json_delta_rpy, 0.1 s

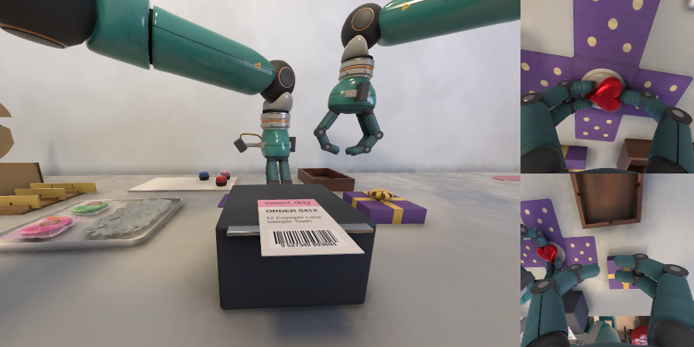R 510 -268 97, 1 5 -100, -22 -97 -5, 18, tips 0 -18 130, 12 17 130, -12 17 130. L 529 -120 3, 1 0 -100, 100 -10 1, 37, tips 0 28 130, 12 -27 131, -12 -26 131. Base. Camera 179 -19 137, 96 -19 -21, -20 -98 0

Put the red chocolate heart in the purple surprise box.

{"right": {"grip": 0.15}, "left": {"grip": 0.37, "thumb": {"thumb_x": 0.0, "thumb_y": 3.1, "thumb_z": 0.0}, "index": {"index_x": 0.0, "index_y": -2.0, "index_z": 1.0}, "middle": {"middle_x": 0.0, "middle_y": -2.1, "middle_z": 1.0}}}
